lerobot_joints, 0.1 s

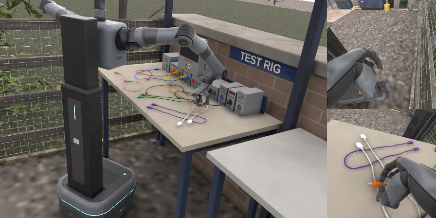R joints 60 104 -107 82 -67 79 32, 268 -583 870, -11 -37 -92, -71 68 -19, 0, tips 17 34 107, 25 56 109, 6 44 66, -13 41 58. L joints 86 110 -107 120 -86 102 44, 281 438 992, 5 47 -88, 97 18 15, 18, tips 17 -22 108, 26 -71 109, 6 -44 74, -13 -41 66. Torso joints 676. Base. Camera -1252 -1207 1568, 79 46 -41, 53 -85 7
{"right_j1.pos": 60.4, "right_j2.pos": 104.0, "right_j3.pos": -107.2, "right_j4.pos": 82.5, "right_j5.pos": -66.8, "right_j6.pos": 79.1, "right_j7.pos": 31.9, "right_grip.pos": 0, "right_thumb_x.pos": 17.3, "right_thumb_y.pos": 33.7, "right_thumb_z.pos": 107.4, "right_index_x.pos": 24.7, "right_index_y.pos": 55.7, "right_index_z.pos": 108.6, "right_middle_x.pos": 5.6, "right_middle_y.pos": 44.1, "right_middle_z.pos": 65.6, "right_ring_x.pos": -13.4, "right_ring_y.pos": 41.3, "right_ring_z.pos": 58.3, "left_j1.pos": 86.4, "left_j2.pos": 110.4, "left_j3.pos": -106.8, "left_j4.pos": 119.9, "left_j5.pos": -86.1, "left_j6.pos": 102.2, "left_j7.pos": 43.9, "left_grip.pos": 19, "left_thumb_x.pos": 17.2, "left_thumb_y.pos": -22.4, "left_thumb_z.pos": 107.6, "left_index_x.pos": 26.1, "left_index_y.pos": -70.7, "left_index_z.pos": 109.0, "left_middle_x.pos": 5.6, "left_middle_y.pos": -43.6, "left_middle_z.pos": 74.5, "left_ring_x.pos": -13.1, "left_ring_y.pos": -40.6, "left_ring_z.pos": 66.5, "t1.pos": 676.5, "forward.pos": 0.0, "left.pos": 0.0, "turn_left.pos": 0.0}

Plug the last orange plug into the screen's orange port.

{"right_j1.pos": 60.6, "right_j2.pos": 104.6, "right_j3.pos": -106.9, "right_j4.pos": 83.1, "right_j5.pos": -67.1, "right_j6.pos": 79.5, "right_j7.pos": 32.2, "right_grip.pos": 0, "right_thumb_x.pos": 18.3, "right_thumb_y.pos": 37.7, "right_thumb_z.pos": 105.6, "right_index_x.pos": 24.7, "right_index_y.pos": 52.2, "right_index_z.pos": 106.7, "right_middle_x.pos": 5.6, "right_middle_y.pos": 44.1, "right_middle_z.pos": 64.6, "right_ring_x.pos": -13.3, "right_ring_y.pos": 42.1, "right_ring_z.pos": 57.5, "left_j1.pos": 86.4, "left_j2.pos": 110.5, "left_j3.pos": -106.8, "left_j4.pos": 119.9, "left_j5.pos": -86.2, "left_j6.pos": 102.1, "left_j7.pos": 43.9, "left_grip.pos": 19, "left_thumb_x.pos": 17.3, "left_thumb_y.pos": -22.3, "left_thumb_z.pos": 107.7, "left_index_x.pos": 26.4, "left_index_y.pos": -70.7, "left_index_z.pos": 108.9, "left_middle_x.pos": 5.6, "left_middle_y.pos": -44.0, "left_middle_z.pos": 74.2, "left_ring_x.pos": -13.4, "left_ring_y.pos": -40.7, "left_ring_z.pos": 65.9, "t1.pos": 676.6, "forward.pos": 0.0, "left.pos": 0.0, "turn_left.pos": 0.0}
